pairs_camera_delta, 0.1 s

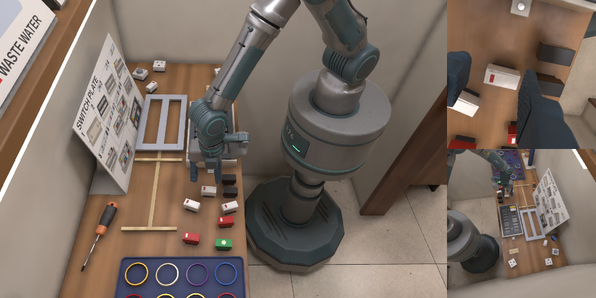R -24 84 988, 5 64 77, 100 0 -7, 53. Base. Camera 1731, 4 -65 -76

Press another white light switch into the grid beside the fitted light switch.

position x=+2 y=+17 z=-1 rotation rx=-0.6 ry=+0.1 rz=+0.0 | base forward=+0 left=+0 turn_left=+0.0
